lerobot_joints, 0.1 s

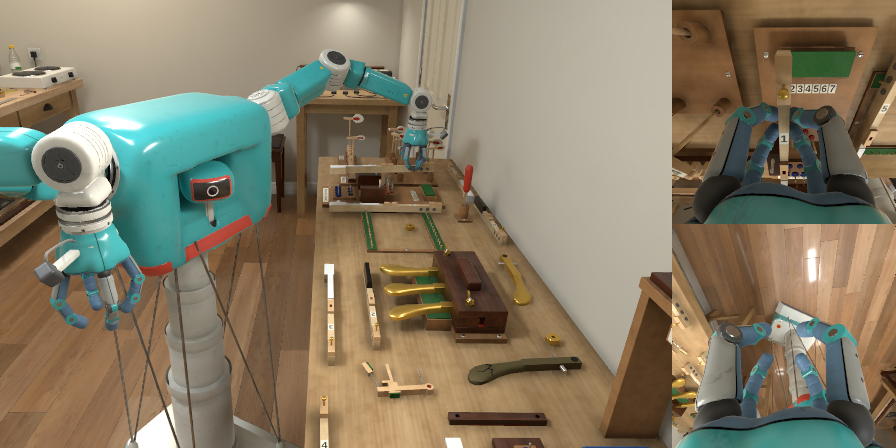R joints 94 112 -81 126 -68 91 54, 304 -438 1069, -1 0 -100, -94 35 1, 42, tips 0 -27 123, 27 0 123, 0 28 123, -27 0 123. L joints 103 109 -131 70 -63 71 -45, 286 740 950, -2 0 -100, 97 -26 -1, 14, tips 0 14 122, 14 0 122, 0 -14 122, -14 0 122. Torso joints 434. Base. Camera 845 -792 1460, -44 80 -41, 87 49 2
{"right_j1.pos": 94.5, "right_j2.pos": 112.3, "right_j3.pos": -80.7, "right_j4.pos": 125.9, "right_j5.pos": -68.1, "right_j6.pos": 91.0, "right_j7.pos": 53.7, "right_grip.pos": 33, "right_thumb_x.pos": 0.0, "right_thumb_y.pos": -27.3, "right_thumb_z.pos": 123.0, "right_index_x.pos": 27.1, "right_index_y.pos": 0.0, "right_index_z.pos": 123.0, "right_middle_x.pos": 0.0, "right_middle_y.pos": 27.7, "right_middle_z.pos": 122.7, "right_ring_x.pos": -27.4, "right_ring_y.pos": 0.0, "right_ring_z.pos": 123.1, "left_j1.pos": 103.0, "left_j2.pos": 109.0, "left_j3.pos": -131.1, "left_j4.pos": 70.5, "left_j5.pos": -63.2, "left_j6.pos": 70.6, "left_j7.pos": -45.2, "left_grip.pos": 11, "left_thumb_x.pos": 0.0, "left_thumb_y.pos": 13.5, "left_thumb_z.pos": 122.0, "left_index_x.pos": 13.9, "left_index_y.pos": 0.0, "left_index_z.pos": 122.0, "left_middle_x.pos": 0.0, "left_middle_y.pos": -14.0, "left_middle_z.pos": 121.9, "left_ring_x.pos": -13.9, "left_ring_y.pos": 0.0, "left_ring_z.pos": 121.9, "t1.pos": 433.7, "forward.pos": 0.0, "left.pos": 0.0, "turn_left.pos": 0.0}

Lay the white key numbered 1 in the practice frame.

{"right_j1.pos": 94.5, "right_j2.pos": 112.3, "right_j3.pos": -80.7, "right_j4.pos": 125.9, "right_j5.pos": -68.1, "right_j6.pos": 91.0, "right_j7.pos": 53.7, "right_grip.pos": 33, "right_thumb_x.pos": 0.0, "right_thumb_y.pos": -27.0, "right_thumb_z.pos": 122.5, "right_index_x.pos": 27.9, "right_index_y.pos": 0.0, "right_index_z.pos": 122.7, "right_middle_x.pos": 0.0, "right_middle_y.pos": 27.7, "right_middle_z.pos": 122.7, "right_ring_x.pos": -28.1, "right_ring_y.pos": 0.0, "right_ring_z.pos": 122.8, "left_j1.pos": 102.0, "left_j2.pos": 108.2, "left_j3.pos": -131.6, "left_j4.pos": 70.3, "left_j5.pos": -62.7, "left_j6.pos": 70.4, "left_j7.pos": -45.1, "left_grip.pos": 0, "left_thumb_x.pos": 0.0, "left_thumb_y.pos": 2.5, "left_thumb_z.pos": 116.0, "left_index_x.pos": -1.2, "left_index_y.pos": 1.0, "left_index_z.pos": 113.9, "left_middle_x.pos": 0.0, "left_middle_y.pos": 0.1, "left_middle_z.pos": 113.9, "left_ring_x.pos": 0.1, "left_ring_y.pos": 1.0, "left_ring_z.pos": 114.7, "t1.pos": 433.7, "forward.pos": 0.0, "left.pos": 0.0, "turn_left.pos": 0.0}
